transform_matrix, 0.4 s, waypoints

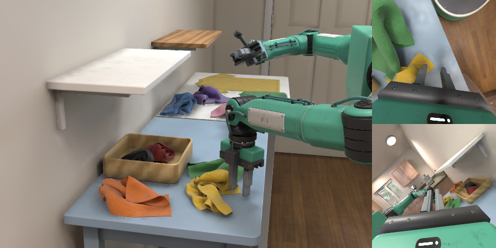R 509 -105 1095, 25 96 13, 84 -15 -52, 8. L 449 355 819, 0 0 -100, -79 61 0, 35. Base. Camera 376 1408 1328, 19 -93 -31, -98 -21 1
right matrix: 0.481 0.841 0.249 0.509 -0.237 -0.149 0.960 -0.105 0.844 -0.521 0.127 1.095; gripper: 0.008
left matrix: -0.613 -0.790 0.004 0.449 -0.790 0.613 0.002 0.355 -0.004 -0.002 -1.000 0.819; gripper: 0.035
base: 0.000 0.000 0.000

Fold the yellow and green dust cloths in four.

right matrix: 0.481 0.841 0.249 0.509 -0.238 -0.149 0.960 -0.105 0.844 -0.521 0.128 1.095; gripper: 0.009
left matrix: -0.613 -0.783 0.108 0.454 -0.790 0.607 -0.079 0.351 -0.003 -0.134 -0.991 0.815; gripper: 0.026
